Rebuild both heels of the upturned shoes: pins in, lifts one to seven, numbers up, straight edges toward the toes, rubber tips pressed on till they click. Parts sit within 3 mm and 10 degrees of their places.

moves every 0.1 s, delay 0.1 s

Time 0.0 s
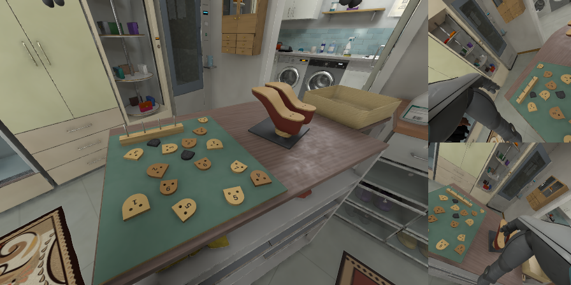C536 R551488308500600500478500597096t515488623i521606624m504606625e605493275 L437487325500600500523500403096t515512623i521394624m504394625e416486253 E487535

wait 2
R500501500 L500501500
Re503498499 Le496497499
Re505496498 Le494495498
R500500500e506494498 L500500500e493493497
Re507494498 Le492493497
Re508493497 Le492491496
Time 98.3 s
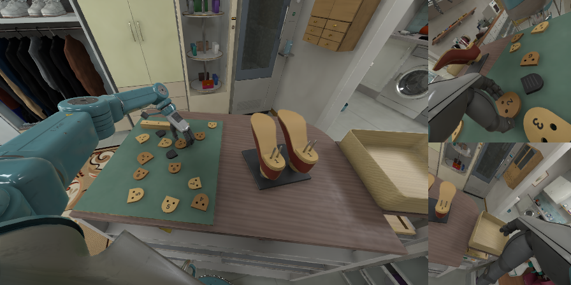C545 R627526269500600500545500589096t515488623i521606624m504606625e627519188 L466621377500600500413500550051t515488624i524422625m507422625e426554328 E527545

L503479499500499500500e492486500
L506469497500498500500
L515459494500494500500
L523454490500490500500
L532453486500488500500
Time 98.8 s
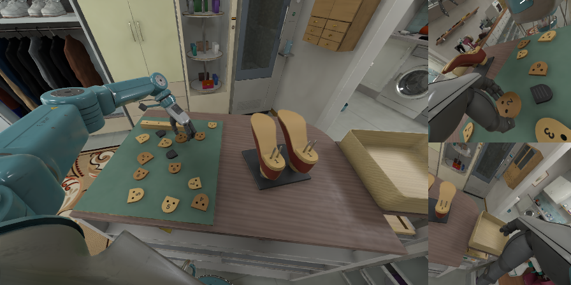C545 R627526269500600500545500589096t515488623i521606624m504606625e627519188 L471606375500600500410500544051t515488624i524422625m507422625e419546327 E527545

L539457483500487500500
L544462481500486500500e496482499
L547467480499486499500e502482501
L549471479499487499500
L550473478500487500500
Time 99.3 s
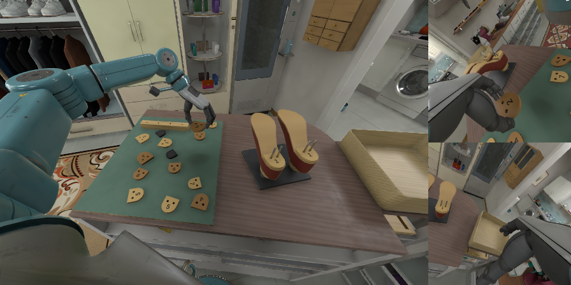C545 R627526269500600500545500589096t515488623i521606624m504606625e627519188 L493585365500600500402500522051t515488624i524422625m507422625e418537327 E527545

L551476478500486500500
L553478478499486499500e524484507
L554481477499486499500e529482507
L554484476500486499500e533480506
L554490476500487499500e537483505
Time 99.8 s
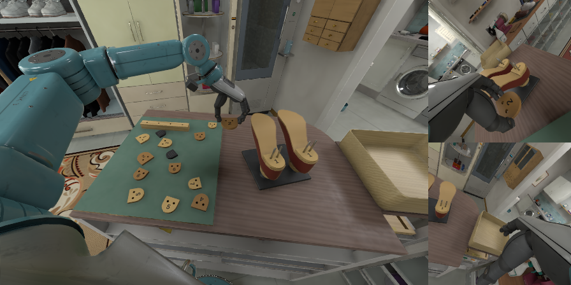C545 R627526269500600500545500589096t515488623i521606624m504606625e627519188 L524573352499600500400499494051t515488624i524422625m507422625e432528330 E527545

L552495478500487499500e539484503
L545503481500490500500
L535509485500493500500
L522512490
L511511495500498499500
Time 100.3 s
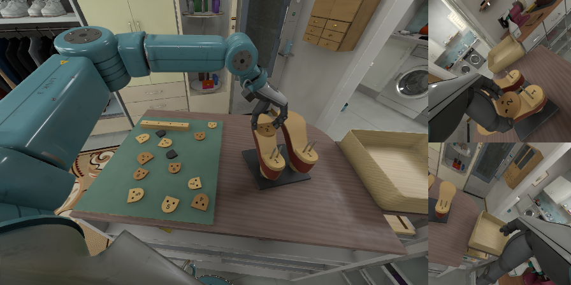C545 R627526269500600500545500589096t515488623i521606624m504606625e627519188 L545575343499600500402499479051t515488624i524422625m507422625e449524331 E527545

L504507498
hold
hold
hold
hold
L502500495
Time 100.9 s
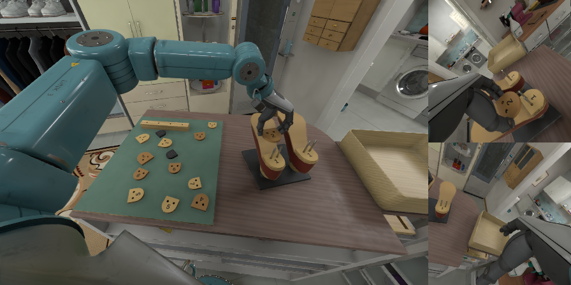C545 R627526269500600500545500589096t515488623i521606624m504606625e627519188 L546576343500600500402500478051t515488624i524422625m507422625e450524331 E527545

L505501488500499500500
L509501480501497501500
L511502475501497501500
L509504480501498500500e510493498
L505507489500498500500e507496498
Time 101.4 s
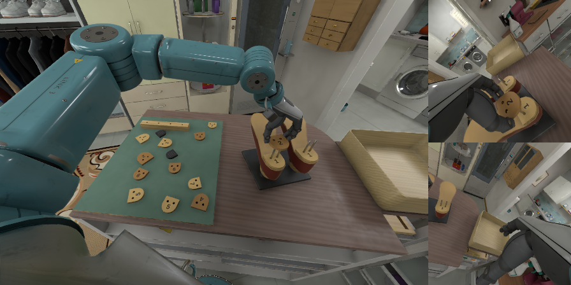C545 R627526269500600500545500589096t515488623i521606624m504606625e627519188 L550578333499600502403500474051t515488624i524422625m507422625e454522331 E527545

L502508496500499500500
L501510498
L501513500500501500500
L500516500500502500500
L500521501500503500500
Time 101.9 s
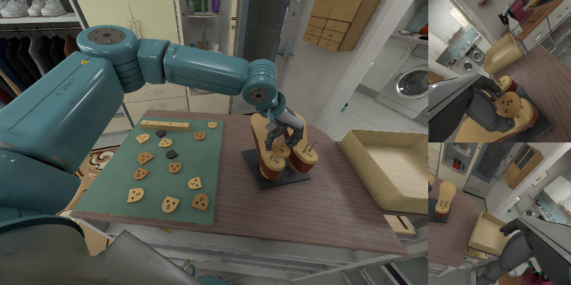C545 R627526269500600500545500589096t515488623i521606624m504606625e627519188 L550585332499600501403500476051t515488624i524422625m507422625e456524331 E527545

L500524501500503500500
L500522501500502500500
L500516500500502500500
L500508500
hold
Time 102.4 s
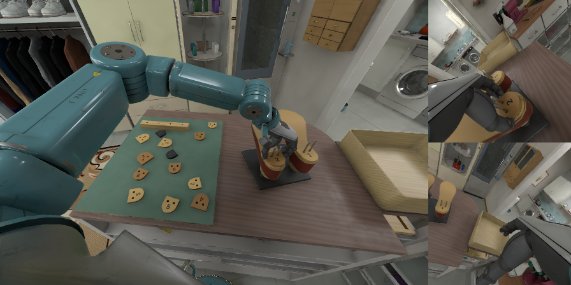C545 R627526269500600500545500589096t515488623i521606624m504606625e627519188 L551593333499600501402499479051t515488624i524422625m507422625e456530332 E527545

hold
L500500500t501491499i499504500m500504499
Lt500497500i500501500m500501500
L499499500t500501500i500499500m500499500
Lt500501500i500499500m500499500
L499494500t500502500i500498500m500498500
L499486499t500503500i500498500m500498500e497491499
L499474499t500506500i500494500m500493500e497485498
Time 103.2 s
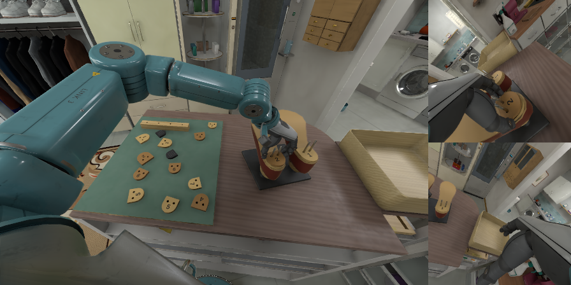C545 R627526269500600500545500589096t515488623i521606624m504606625e627519188 L550589332499600501402499479058t515491625i524418625m507419625e455528332 E527545

L498465501i500493500m500493500e494480497
L490461502500504500500t500503500
L480463504500509500500
L465474507500517500500
L453485509500525501500
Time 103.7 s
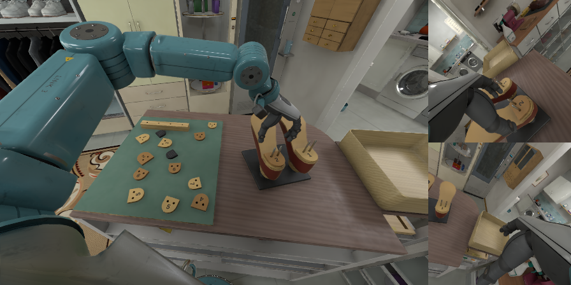C545 R627526269500600500545500589096t515488623i521606624m504606625e627520188 L542572334500600502400500492068t515495625i524412625m507412625e446522331 E527545

L444498510499530501500t500499500
L441508511499532501500
L441515511499532501500e464521495
L442519511499533501500e471518494
L443522511499533501500e477517494
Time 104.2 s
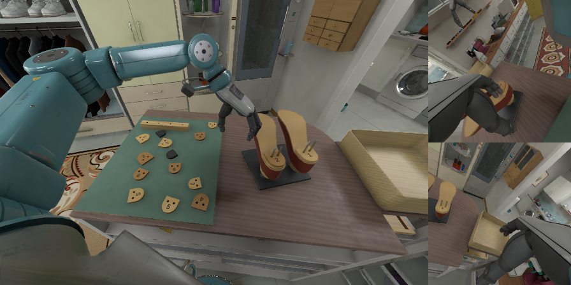C545 R627526269500600500545500589096t515488623i521606624m504606625e627519188 L512576339500600501412499547067t515494625i524412625m507412625e425533329 E527545

L443525510499533501500
L443526510499533501500
L444527510500533501500
L444527510500532502500
L444528510500532502500e493507497
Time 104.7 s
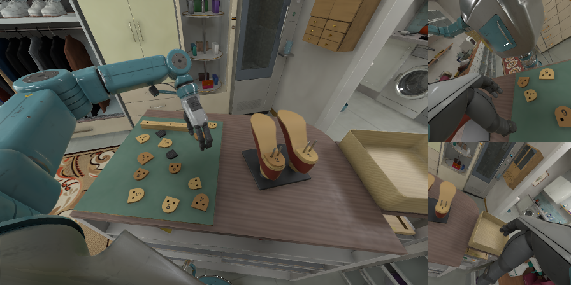C545 R627527269500600500545500589096t515488623i521606624m504606625e627520188 L479590345501600501458500591067t515494625i524412625m507412625e417541327 E527545

L444529510500533502500e493506497
L445529510500533501500e493507497
L445530510500533502500e493507496
L445530510500533502500e493506496
L445530510500532502500
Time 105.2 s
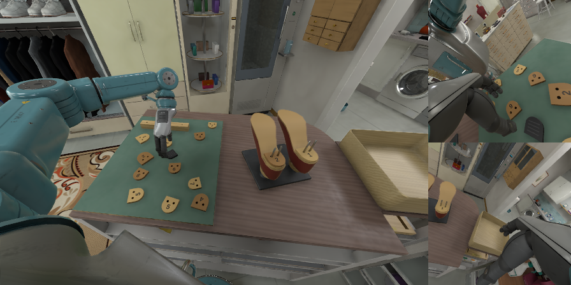C545 R627526269500600500545500589096t515488623i521606624m504606625e627519188 L451605350501600500516500599067t515494625i524412625m507412625e413544324 E527545

L447529510500530501500
L453525509500523501500
L461521507501515502500
L472515504501508502500
L483509503
